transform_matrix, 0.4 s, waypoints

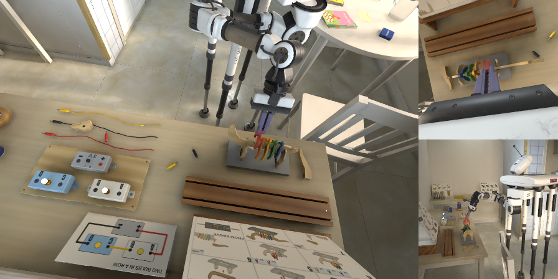R 562 -301 928, 39 -22 -89, -50 -87 0, 5. Base. Camera 774 -615 1432, -41 25 -88, 38 92 8
matrix: 0.772 -0.501 0.391 0.562 -0.450 -0.865 -0.222 -0.301 0.450 -0.005 -0.893 0.928; gripper: 0.005
base: 0.000 0.000 0.000

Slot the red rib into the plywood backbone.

matrix: 0.770 -0.504 0.391 0.562 -0.451 -0.864 -0.224 -0.301 0.450 -0.004 -0.893 0.921; gripper: 0.000
